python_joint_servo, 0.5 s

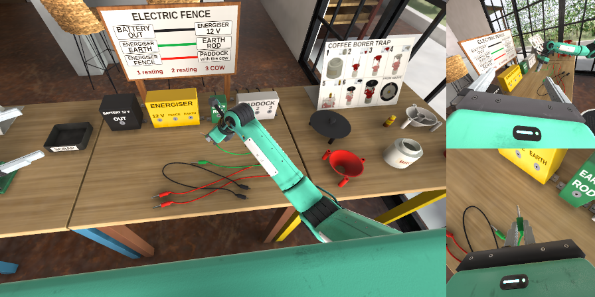R joints 29 9 -32 94 -148 80 -13, 643 -16 87, 37 43 -82, 76 -65 0, 13. L joints -11 47 31 111 125 -67 97, 488 416 336, 54 -84 -7, -79 -47 -40, 110. Torso joints 709. Base. Camera 128 -6 692, 60 -7 -80, -11 -99 0
right.servo_j([0.505, 0.157, -0.559, 1.640, -2.585, 1.390, -0.228])
right.gripper.move(0.013)
left.servo_j([-0.189, 0.812, 0.540, 1.940, 2.179, -1.165, 1.685])
left.gripper.move(0.110)
torso.move(0.709)
base.move(0.000, 0.000, 0.000)

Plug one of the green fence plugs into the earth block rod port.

right.servo_j([0.537, 0.227, -0.658, 1.660, -2.751, 1.344, 0.211])
right.gripper.move(0.000)
